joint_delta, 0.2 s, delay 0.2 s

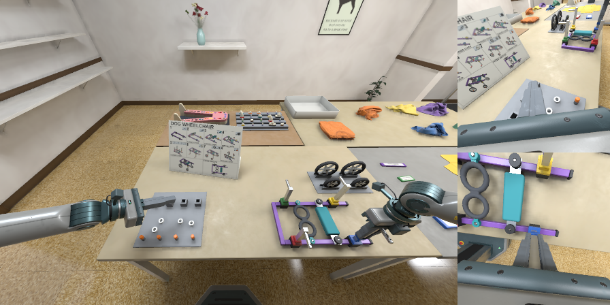R joints 59 92 -87 126 -106 67 36, 347 -512 88, -1 0 -100, 1 -100 0, 15. L joints 62 80 -103 130 -149 4 -153, 464 233 141, 48 -72 -50, -83 -55 0, 0. Torso joints 805. Base. Head 0 43. Camera 135 0 710, 73 0 -68, 0 -100 0

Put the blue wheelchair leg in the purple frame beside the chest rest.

R492495494496489486505485 L501500499500500500500500 B500500500
